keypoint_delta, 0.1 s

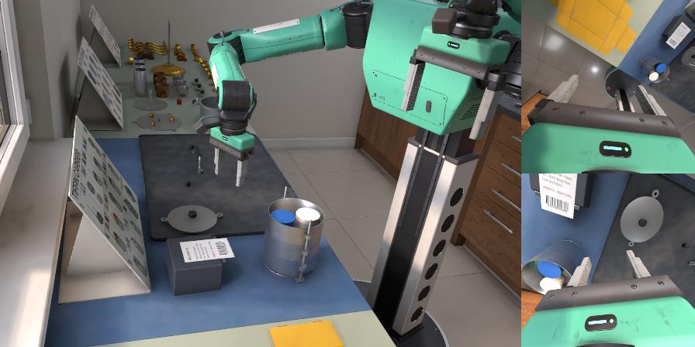R -21 553 1055, 2 100 0, -72 1 70, 68. L 295 217 668, 0 100 1, -60 -1 80, 110. Base. Camera 1504, 5 46 89, 99 -10 0

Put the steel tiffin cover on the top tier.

R463524526507500510488499488 L499500500501500501501500501 B500500500
